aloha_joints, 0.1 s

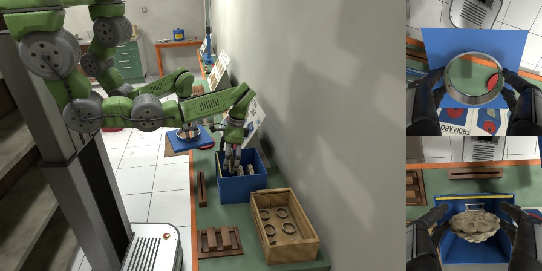R joints -18 10 56 31 55 -139 -26, 516 -50 154, -19 -2 -98, -12 99 0, 93, tips 18 -55 146, 18 54 147, -18 56 147, -18 -55 147. L joints -11 -43 59 96 120 148 63, 343 146 157, 0 0 -100, -38 92 0, 96, tips 18 55 147, 18 -57 148, -18 -57 148, -18 55 148. Torso joints 811. Base. Camera 504 -793 699, -9 86 -51, 100 6 -6
[-0.193, -0.743, 1.037, 1.678, 2.093, 2.586, 1.104, 0.76, 0.018, 0.055, 0.147, 0.018, -0.057, 0.148, -0.018, -0.057, 0.148, -0.018, 0.055, 0.148, -0.307, 0.177, 0.982, 0.545, 0.967, -2.426, -0.450, 0.74, 0.018, -0.055, 0.146, 0.018, 0.054, 0.147, -0.018, 0.056, 0.147, -0.018, -0.055, 0.147, 0.811, 0.000, 0.000, 0.000]

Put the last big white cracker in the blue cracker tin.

[-0.193, -0.745, 1.039, 1.679, 2.092, 2.587, 1.103, 0.64, 0.017, 0.019, 0.144, 0.020, -0.008, 0.141, -0.016, -0.008, 0.141, -0.016, 0.012, 0.142, -0.308, 0.200, 0.840, 0.596, 0.867, -2.285, -0.550, 0.74, 0.018, -0.055, 0.146, 0.018, 0.055, 0.147, -0.018, 0.049, 0.147, -0.018, -0.048, 0.147, 0.811, 0.000, 0.000, 0.000]
